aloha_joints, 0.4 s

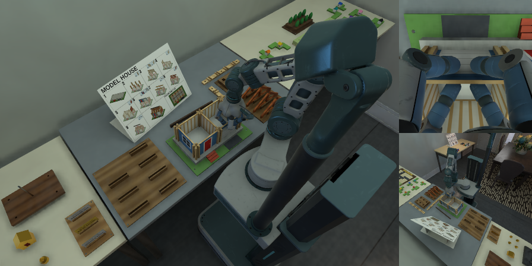R joints 64 -88 -14 145 0 48 -21, 327 -61 923, 1 0 -100, 70 72 1, 26, tips 0 -23 156, 22 0 157, 0 22 157, -22 0 157. Torso joints 573. Base. Camera -103 470 1819, 44 -36 -82, -64 -77 0
[1.110, -1.537, -0.239, 2.536, -0.001, 0.838, -0.370, 0.16, 0.000, -0.023, 0.156, 0.022, 0.000, 0.157, 0.000, 0.022, 0.157, -0.022, 0.000, 0.157, 0.573, 0.000, 0.000, 0.000]

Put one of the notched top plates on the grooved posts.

[1.123, -1.517, -0.294, 2.456, -0.001, 0.973, -0.403, 0.32, 0.000, -0.035, 0.158, 0.036, 0.000, 0.158, 0.000, 0.036, 0.158, -0.036, 0.000, 0.158, 0.573, 0.000, 0.000, 0.000]
